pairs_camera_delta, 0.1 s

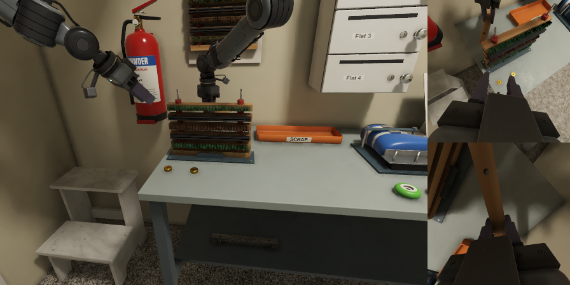R -20 -129 971, 3 91 42, -64 -30 71, 27. L -206 -136 668, 52 48 71, 67 29 -68, 41. Base. Camera 402, -3 -91 -41

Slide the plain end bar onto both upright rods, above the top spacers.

R: position x=+0 y=-1 z=-1 rotation rx=+0.1 ry=+0.0 rz=+0.0 grip=-14 | L: position x=+0 y=-1 z=-1
